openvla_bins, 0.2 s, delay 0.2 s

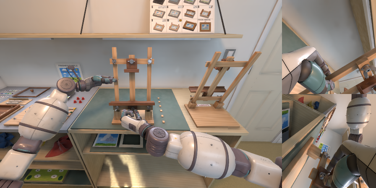R -51 102 649, 1 -42 91, -100 -8 -2, 5, tips 22 40 153, 24 76 155, 9 54 93. L -160 -85 685, 100 0 -1, -1 26 -97, 1, tips 22 -43 153, 24 -73 155, 9 -56 78. Base. Head 0 30. Camera 1393, 0 -87 -50

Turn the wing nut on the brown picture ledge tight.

127 123 120 128 128 128 10 128 128 128 128 128 128 128 128 128 128 128 128 128 128 128 0 128 128 128 128 128 128 128 128 128 128 128 128 128 128
